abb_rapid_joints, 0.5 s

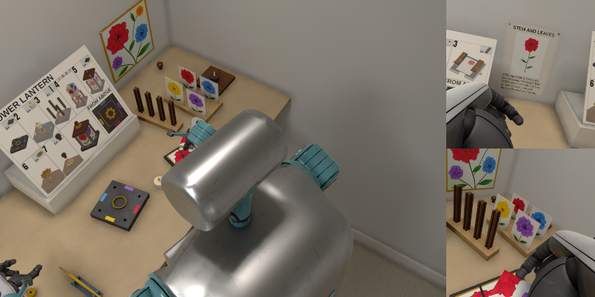R joints 22 12 -18 113 -14 -97 78, 514 -236 150, 32 20 -93, 54 -84 0, 29, tips 16 14 124, 15 73 125, 7 45 63. L joints 21 92 -51 118 -15 -16 164, 461 371 204, 44 -65 -62, -83 -56 0, 39, tips 15 -10 125, 15 -83 126, 6 -44 74. Torso joints 384. Base. Camera -222 281 1279, 44 -41 -80, -69 -72 -2
T_ROB_R: MoveAbsJ [21.6,12.4,-18.4,113.1,-14.1,-96.9,78.3], vmax, fine, tool0;
T_ROB_R: g_MoveTo 29.4;
T_ROB_R: Set_thumb [15.8,14.3,124.4];
T_ROB_R: Set_index [14.9,72.7,125.4];
T_ROB_R: Set_middle [6.7,44.7,62.8];
T_ROB_L: MoveAbsJ [21.4,92.4,-51.1,117.7,-15.5,-15.9,164.4], vmax, fine, tool0;
T_ROB_L: g_MoveTo 38.5;
T_ROB_L: Set_thumb [14.8,-10.1,124.6];
T_ROB_L: Set_index [15.2,-83.3,125.7];
T_ROB_L: Set_middle [6.3,-43.9,74.5];
Set_torso [384.5];
Set_base [0.0,0.0,0.0];

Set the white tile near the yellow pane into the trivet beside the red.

T_ROB_R: MoveAbsJ [22.0,0.1,-24.6,97.1,-35.8,-104.8,106.0], vmax, fine, tool0;
T_ROB_R: g_MoveTo 14.5;
T_ROB_R: Set_thumb [16.9,22.0,123.9];
T_ROB_R: Set_index [16.1,65.3,123.6];
T_ROB_R: Set_middle [6.7,44.7,62.7];
T_ROB_L: g_MoveTo 39.0;
T_ROB_L: Set_thumb [14.7,-10.2,124.6];
T_ROB_L: Set_index [15.3,-83.5,125.7];
T_ROB_L: Set_middle [6.3,-43.9,74.6];
Set_base [0.0,-0.1,0.0];
